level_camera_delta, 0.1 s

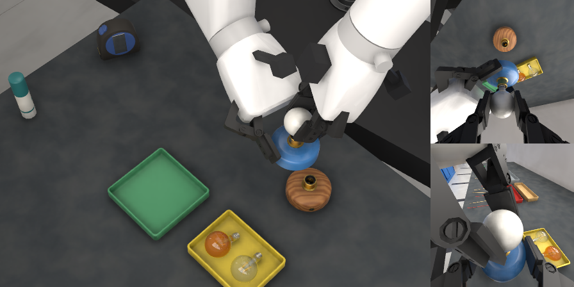R 104 826 563, 48 38 -79, -86 0 -52, 69. L 117 768 558, -37 93 -6, 16 1 -99, 38. Camera 969, -1 83 56, 100 1 0

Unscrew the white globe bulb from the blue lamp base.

R500499500500500500489 L500500500499500499510
